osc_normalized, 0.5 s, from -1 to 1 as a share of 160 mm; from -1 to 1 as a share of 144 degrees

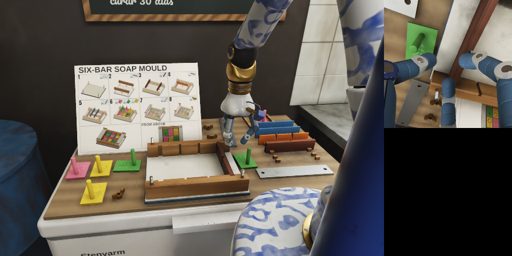R 437 96 965, 1 -1 -100, 20 98 -1, 31, tips 0 -24 146, 20 12 146, -20 12 146. Base. Camera -184 301 1336, 88 -11 -46, -12 -99 1

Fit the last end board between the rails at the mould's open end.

[0.273, -0.774, 0.007, 0.005, 0.001, -0.300, 0.52, 0.000, -0.006, 0.000, 0.000, 0.000, 0.000, -0.006, -0.002, 0.005, 0.000, 0.000, 0.000]
